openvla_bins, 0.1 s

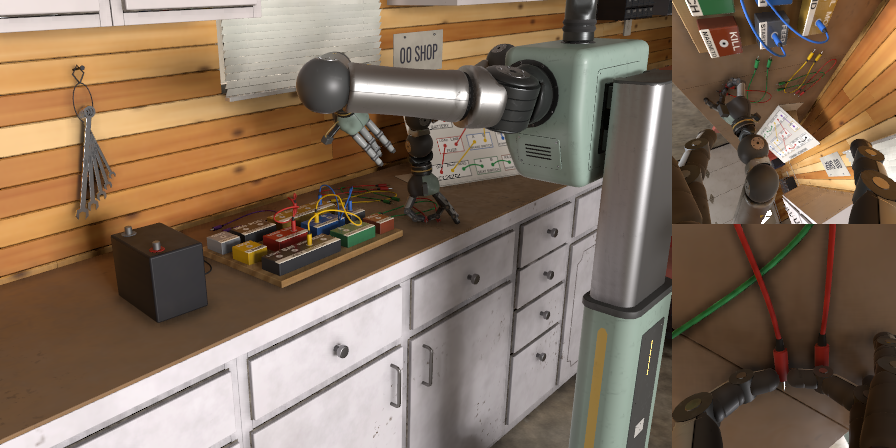R 266 -8 1969, 13 93 34, 99 -12 -6, 6, tips 0 -13 128, 23 88 141, 0 10 128, -23 85 142. L 55 -227 1739, 22 35 91, -70 -59 40, 126, tips 0 76 145, 23 -102 129, 0 -74 147, -23 -102 129. Base. Camera 658, -2 -94 -33

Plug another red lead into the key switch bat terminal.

128 125 127 128 128 128 0 128 128 128 128 127 129 128 128 128 128 127 129 128 128 128 128 128 128 255 128 128 128 128 128 128 128 128 128 128 128 128 128 128 128
